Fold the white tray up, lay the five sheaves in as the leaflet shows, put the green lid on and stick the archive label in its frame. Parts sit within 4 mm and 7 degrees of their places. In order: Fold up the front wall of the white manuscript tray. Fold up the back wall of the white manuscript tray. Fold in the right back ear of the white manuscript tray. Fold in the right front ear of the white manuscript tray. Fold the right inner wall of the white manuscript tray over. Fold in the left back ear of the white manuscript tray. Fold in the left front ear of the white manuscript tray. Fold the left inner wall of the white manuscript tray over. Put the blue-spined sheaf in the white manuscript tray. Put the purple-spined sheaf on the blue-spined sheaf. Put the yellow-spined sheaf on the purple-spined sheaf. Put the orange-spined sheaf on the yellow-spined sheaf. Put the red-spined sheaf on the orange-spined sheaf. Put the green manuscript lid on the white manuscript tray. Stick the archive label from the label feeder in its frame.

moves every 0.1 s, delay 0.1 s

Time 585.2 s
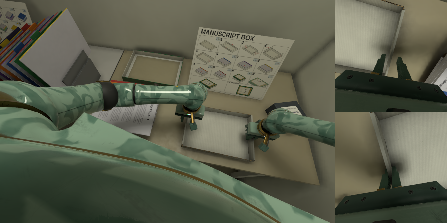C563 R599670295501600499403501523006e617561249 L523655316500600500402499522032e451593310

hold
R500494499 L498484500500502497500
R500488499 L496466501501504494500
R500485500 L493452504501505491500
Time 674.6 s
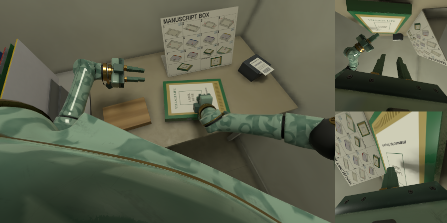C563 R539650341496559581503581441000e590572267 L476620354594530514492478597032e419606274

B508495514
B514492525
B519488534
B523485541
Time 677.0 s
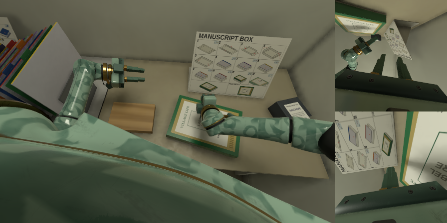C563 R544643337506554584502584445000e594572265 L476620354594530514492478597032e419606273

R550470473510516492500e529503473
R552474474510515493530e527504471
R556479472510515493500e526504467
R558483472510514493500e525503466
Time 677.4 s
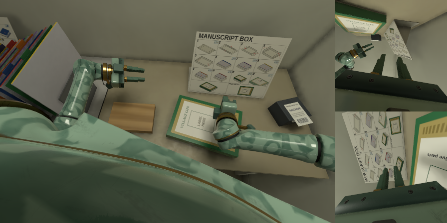C563 R565631326529541586500590457029e606573254 L476620354594530514492478597032e419606273

R559486473510514493500e523501466
R559489473509514493500e520500467
R560491474509514493500e518498468
R560494474508513493500e516497470
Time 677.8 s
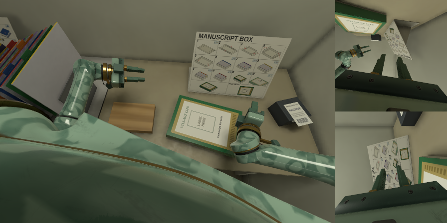C563 R589626314549526583502595468030e615574240 L476620354594530514492478597032e419606274

R560497476506510495500e516493472
R560500478505507496500e517487473
R560503479503504498500e517482475
R559506481e515480478
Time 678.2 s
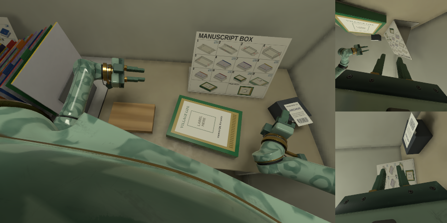C563 R614625304561516578505597476030e622570227 L476620354594530514492478597032e419606274

R559509484e512481481
R558511487e508486486
R551513492e504493493
R542513496e502498498
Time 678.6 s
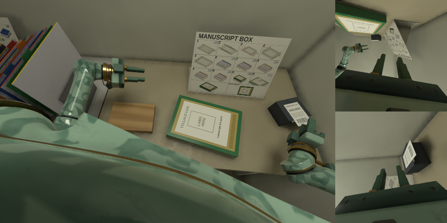C563 R640629298562515577505597477030e628563220 L476620354594530514492478597032e419606274

R523508498e500500501
R508502499
hold
R499500500
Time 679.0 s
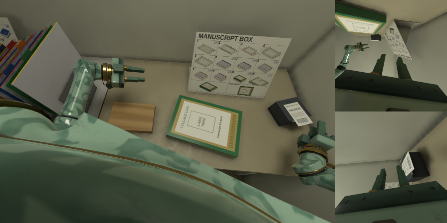C563 R648632297561515577505597476030e628562219 L476620354594530514492478597032e419606274

hold
hold
hold
R502514501
R505530504
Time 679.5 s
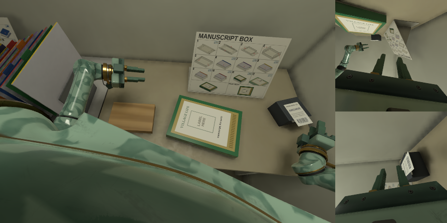C563 R648632297562516577505597476030e628562219 L476620354594530514492478597032e419606274

R506536505
R507534505
R509525508500500500500
R511515513e488512518
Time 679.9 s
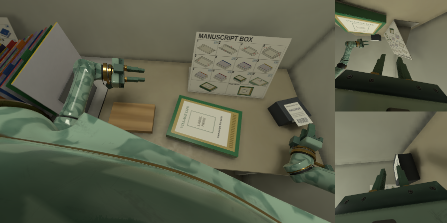C563 R651646299561515577505597477030e622572225 L476620354594530514492478597032e419606273

R513508517
R513504517
R508501510
R502500503
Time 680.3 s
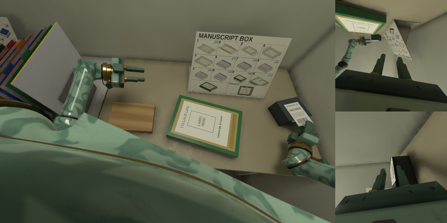C563 R656650306561515578506597477030e617576232 L476620354594530514492478597032e419606273

hold
hold
R500499500500500500470
hold
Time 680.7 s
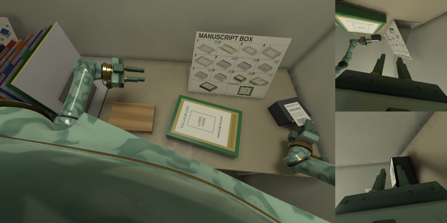C563 R656650307561515577505597477030e617576233 L476620354594530514492478597032e419606274

hold
hold
hold
hold
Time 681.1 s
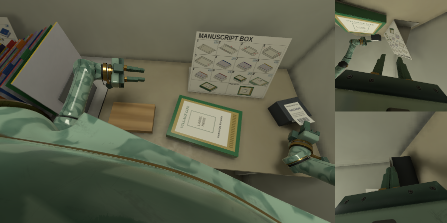C563 R657650307561515578505597477000e617576233 L476620354594530514492478597032e419606274

R500499499
R500493499
R500484499
R498477497
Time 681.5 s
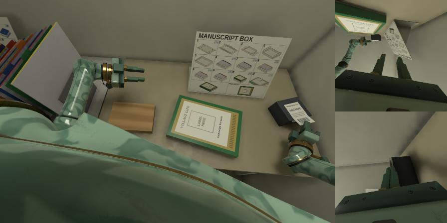C563 R656649306561516577505597476000e617575232 L476620354594530514492478597032e419606273

R496475496
R495473494e515478488
R495473493
R497483495
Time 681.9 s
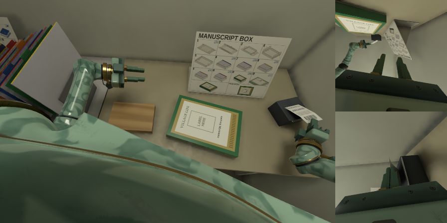C563 R655639305562516577505597476000e624567227 L476620354594530514492478597032e419606273

R499493498
hold
hold
hold
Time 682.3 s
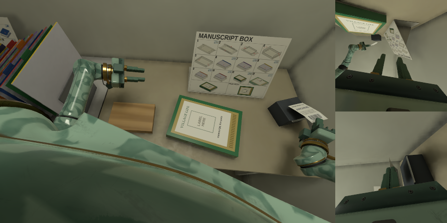C563 R654635304561515577505597476000e626563225 L476620354594530514492478597032e419606274

hold
R490486501497495497500e506491490
R478473503494490494500e511480482
R465465504492487493500e512475479
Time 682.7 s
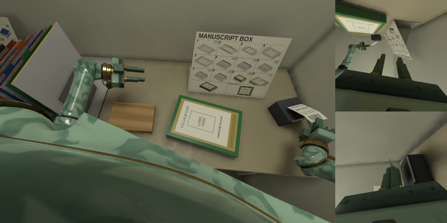C563 R653633304560516579507597475000e627562223 L476620354594530514492478597032e419606273

R455466504491486492500e510478480
R448470505491485491500
R443475506492486492500
R440479506492486493500
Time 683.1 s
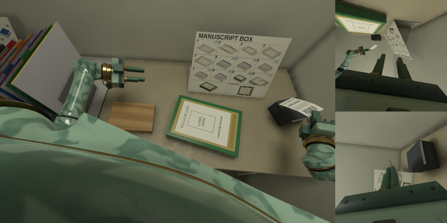C563 R635619306546521587523591466000e631553215 L476620354594530514492478597032e419606274

R439483506493487493500
R437487506493487493500
R437491506493488493500
R437495506493488493500
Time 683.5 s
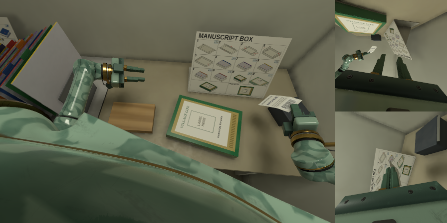C563 R610612309531527591539584462000e631551218 L476620354594530514492478597032e419606274

R437498505493488493500
R437501505493487493500e488509535
R437505505492487493500e484509539
R437510505492487493500e480511541
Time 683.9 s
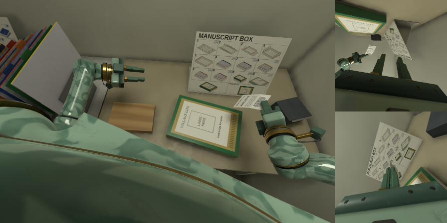C563 R583611311518534592554575462000e628555230 L476620354594530514492478597032e419606274

R440514504492487493500e477513540
R442521503491486492500e475512539
R446527503490485492500e472510537
R458530502490485492500e475504531
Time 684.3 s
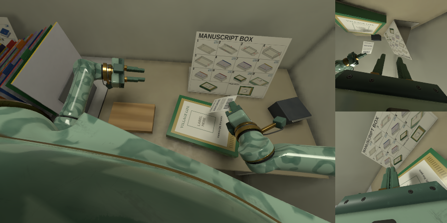C563 R558617313504544590569563465000e618561247 L476620354594530514492478597032e419606273

R472529501492487493500e481501522
R485519500495492496500e489500512
Re497499504
hold
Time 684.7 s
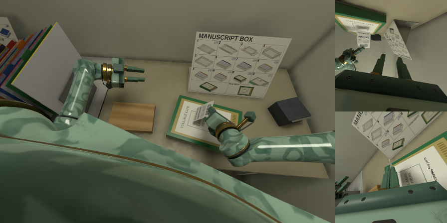C563 R544628314494554584580553472000e610563257 L476620354594530514492478597032e419606273

hold
hold
hold
hold
R500509497500499500500
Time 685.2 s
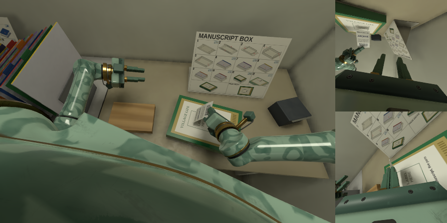C563 R544629314494554584580553472000e610562257 L476620354594530514492478597032e419606273

R499518495
R499519496
R500514498e498512494
R504513498e503512489
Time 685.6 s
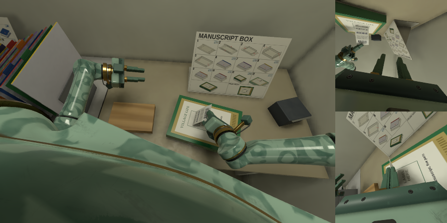C563 R544634313493554584580553473000e609566256 L476620354594530514492478597032e419606274

R509513496
R512513496
R512512496e505506488
R511513496e506509484
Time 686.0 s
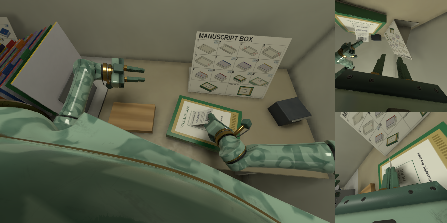C563 R547640312493554584580553473000e610569253 L476620354594530514492478597032e419606274

R511513496
R511513496
R511513496
R509512497
